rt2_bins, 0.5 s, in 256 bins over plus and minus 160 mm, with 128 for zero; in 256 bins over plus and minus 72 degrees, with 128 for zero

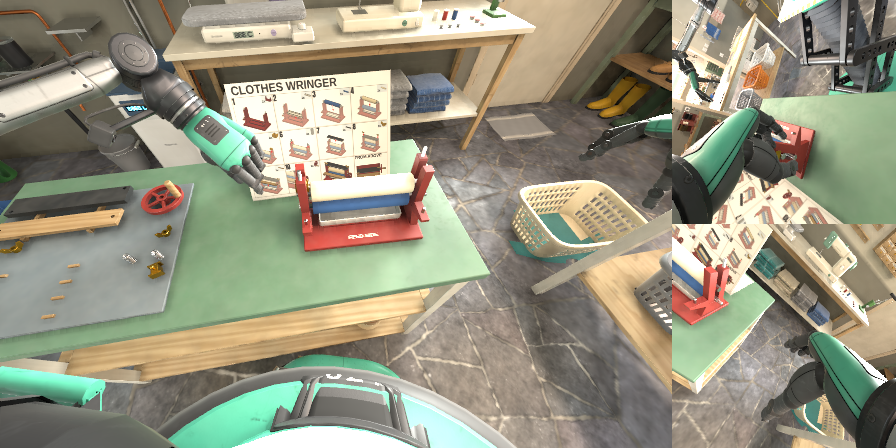R 465 -437 252, 0 1 -100, 93 36 0, 96, tips 15 -12 123, 21 106 124, 4 106 125, -13 107 122, -28 104 102. L 425 216 210, 19 -10 -98, 46 89 0, 23, tips 15 -20 125, 15 -74 125, 6 -44 74, -10 -40 66, -22 -39 59. Base. Head 6 50. Camera 113 8 545, 57 7 -82, 11 -99 -1

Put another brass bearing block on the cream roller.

0 128 128 128 128 128 128 0 128 128 128 128 128 128 128 128 128 128 128 128 128 128 128 84 217 90 123 118 104 193 128 128 128 128 128 128 128 128 128 128 128 128 128 128 128 128 128 128 128 128
